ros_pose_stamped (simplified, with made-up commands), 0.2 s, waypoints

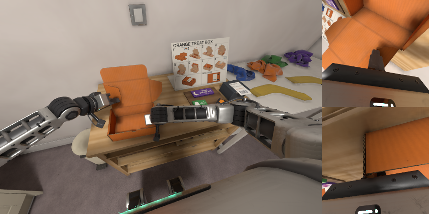R 433 -78 20, 49 -3 -87, 6 100 0, 9. L 518 96 135, 60 -56 -58, 26 81 -52, 0. Base. Head -15 50. Camera 112 -20 517, 62 -17 -76, -26 -97 0
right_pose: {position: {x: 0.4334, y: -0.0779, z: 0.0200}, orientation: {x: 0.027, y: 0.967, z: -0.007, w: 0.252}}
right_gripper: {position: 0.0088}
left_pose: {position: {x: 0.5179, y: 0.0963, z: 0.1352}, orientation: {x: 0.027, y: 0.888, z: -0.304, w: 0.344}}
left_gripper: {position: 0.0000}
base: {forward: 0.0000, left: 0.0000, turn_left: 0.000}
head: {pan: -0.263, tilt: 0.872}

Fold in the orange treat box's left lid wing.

right_pose: {position: {x: 0.4337, y: -0.0799, z: 0.0059}, orientation: {x: 0.024, y: 0.965, z: -0.009, w: 0.260}}
right_gripper: {position: 0.0000}
left_pose: {position: {x: 0.5047, y: 0.1010, z: 0.1342}, orientation: {x: 0.025, y: 0.887, z: -0.307, w: 0.343}}
left_gripper: {position: 0.0300}
